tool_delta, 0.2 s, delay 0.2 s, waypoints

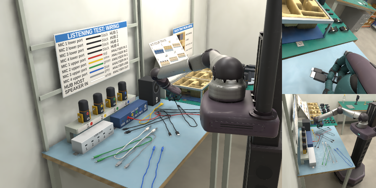R 180 680 1649, -1 98 17, 100 0 7, 0, tips 18 38 106, 19 52 107, 6 45 63, -10 42 56, -22 42 51. Base. Camera 729, -2 35 94, 100 4 0

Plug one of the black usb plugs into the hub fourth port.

R521504441501500501500t502514491i503486491m500499501r500500500l501500500 B499499500
